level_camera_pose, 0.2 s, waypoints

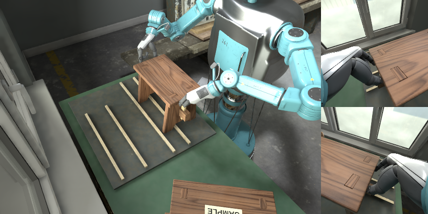R -55 774 1039, 23 87 -43, -86 -3 -51, 36, tips 10 13 123, 13 84 125, 7 44 73. L 114 778 767, -29 87 41, 84 2 54, 28, tips 15 -17 124, 15 -77 125, 7 -43 74. Base. Camera 986, 0 73 69, 100 0 0
R486693510523587457414497449036t500500500i500500500m500500500 L529695442471587541584502554028t500500500i500500500m500500500 B500500500

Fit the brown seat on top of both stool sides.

R487694510524587457415497448036t505500501i502498500m500500499 L529695442471586542585503553030t505501500i502499500
